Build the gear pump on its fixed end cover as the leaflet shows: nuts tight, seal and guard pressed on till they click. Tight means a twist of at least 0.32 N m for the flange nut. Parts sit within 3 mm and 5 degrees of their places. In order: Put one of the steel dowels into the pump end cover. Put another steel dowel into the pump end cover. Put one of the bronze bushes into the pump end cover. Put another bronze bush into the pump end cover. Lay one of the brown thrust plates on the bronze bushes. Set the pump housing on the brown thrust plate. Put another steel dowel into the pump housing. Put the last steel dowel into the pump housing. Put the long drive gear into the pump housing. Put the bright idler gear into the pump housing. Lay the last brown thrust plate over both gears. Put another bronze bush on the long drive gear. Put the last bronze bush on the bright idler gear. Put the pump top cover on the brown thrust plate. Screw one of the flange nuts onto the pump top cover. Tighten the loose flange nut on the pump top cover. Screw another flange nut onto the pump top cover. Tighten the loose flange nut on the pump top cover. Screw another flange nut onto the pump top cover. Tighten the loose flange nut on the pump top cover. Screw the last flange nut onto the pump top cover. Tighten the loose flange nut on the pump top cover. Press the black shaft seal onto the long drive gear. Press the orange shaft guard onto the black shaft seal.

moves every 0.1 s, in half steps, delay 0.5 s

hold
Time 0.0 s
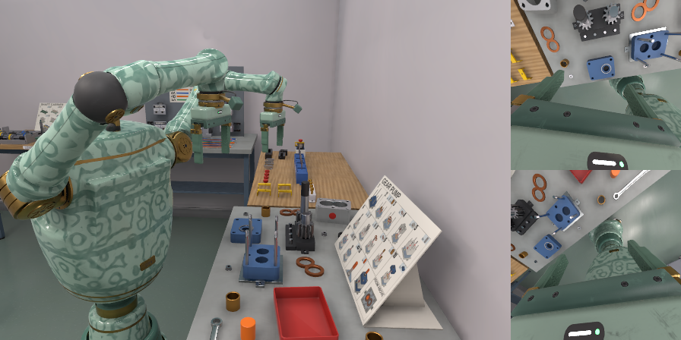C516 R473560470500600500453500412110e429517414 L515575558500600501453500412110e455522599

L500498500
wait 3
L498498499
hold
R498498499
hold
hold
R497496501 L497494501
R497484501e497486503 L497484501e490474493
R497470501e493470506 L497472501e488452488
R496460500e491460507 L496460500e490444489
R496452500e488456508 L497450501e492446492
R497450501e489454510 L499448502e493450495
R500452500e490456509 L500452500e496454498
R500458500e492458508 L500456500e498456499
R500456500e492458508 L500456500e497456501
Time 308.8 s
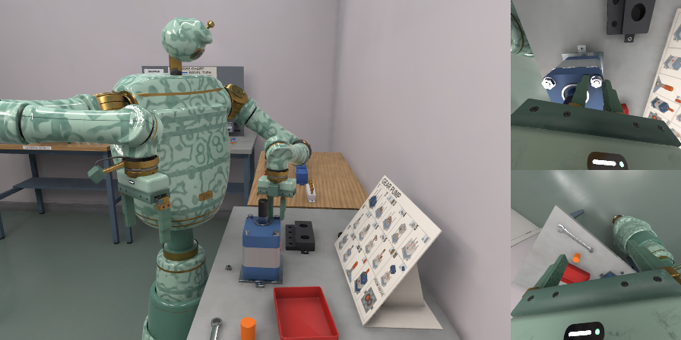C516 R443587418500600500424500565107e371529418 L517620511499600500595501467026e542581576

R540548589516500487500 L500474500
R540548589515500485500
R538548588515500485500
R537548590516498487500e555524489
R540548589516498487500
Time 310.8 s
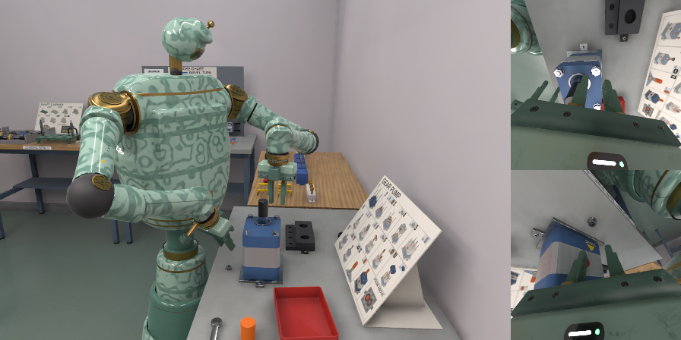C516 R479641497535584543423499564033e416571422 L517607511499600500594501467026e547572573

hold
hold
hold
hold
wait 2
R499500497
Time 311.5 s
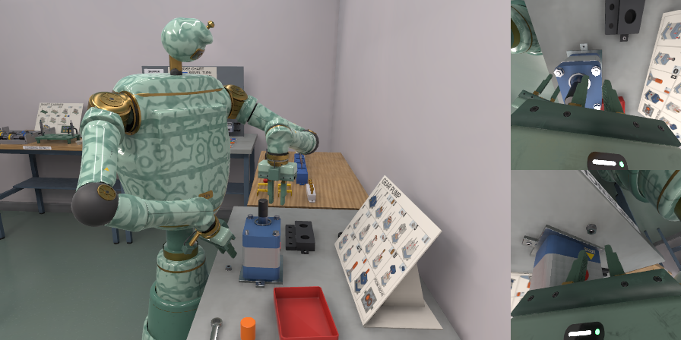C516 R480645498536583543423500564033e416573423 L517607511499600500594501467026e547572573

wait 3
R500506500
R500516500
R498528499
R498536499
R499536497
R500530500
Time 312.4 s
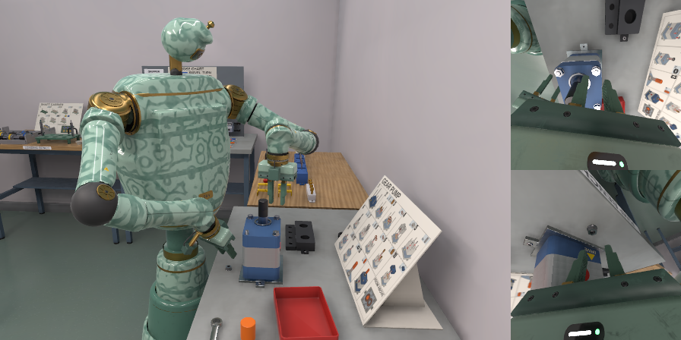C516 R480646497536583543423500564033e416573423 L517607511499600500594501467026e547572573

R500522500
R500514500
hold
hold
R500500500500500500467
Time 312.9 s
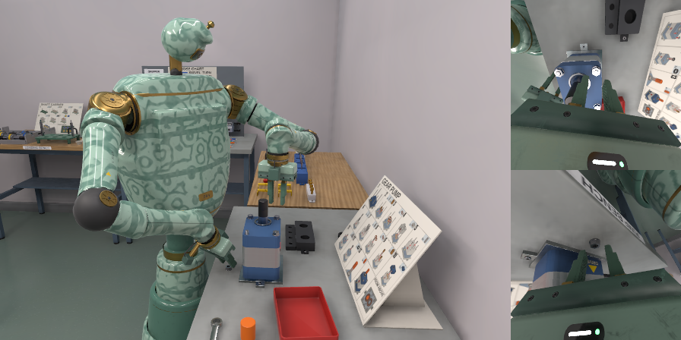C516 R480654497536583543423500564033e416578426 L517607511499600500594501467026e547572573

hold
hold
hold
hold
hold
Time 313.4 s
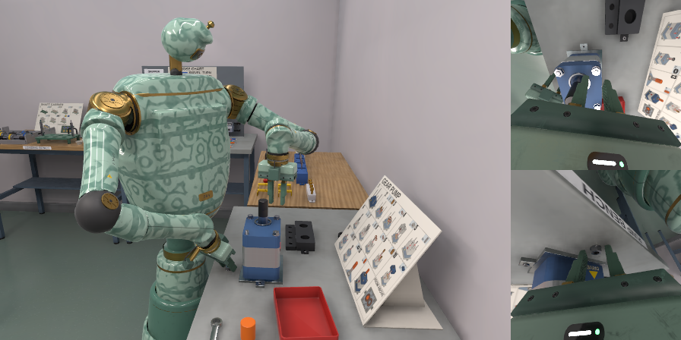C516 R480656497536583543423500564021e416579426 L517607511499600500594501467026e547572573

R498490499
R498482495
R494474482500502500500
R490472467500504500500e481470479
R486476451500506500500e470464474
R483484443502508501500e462466477
R486490451500508500500e468472482
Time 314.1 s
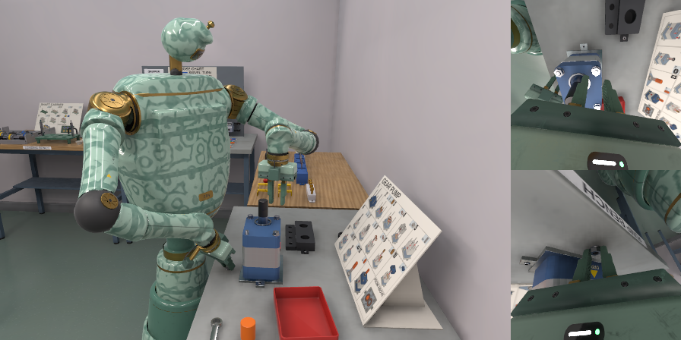C516 R479655496536583543423500564018e415577426 L517607511499600500594501467026e547572573

R491494466500506500500
R496498483
hold
hold
hold
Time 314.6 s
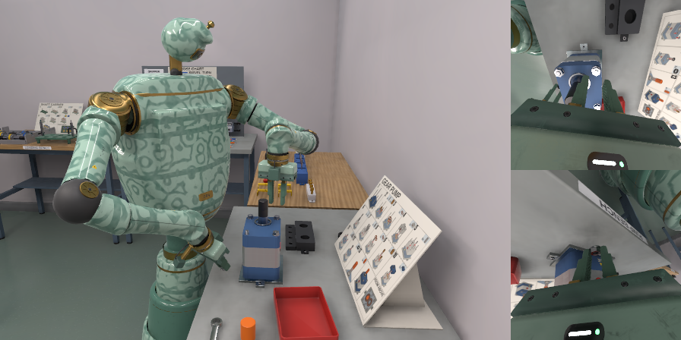C516 R476649484538583541427500569018e407569420 L517607511499600500594501467026e547572573

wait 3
R498504499
R498512499
R497520501
R496524500
R498522499
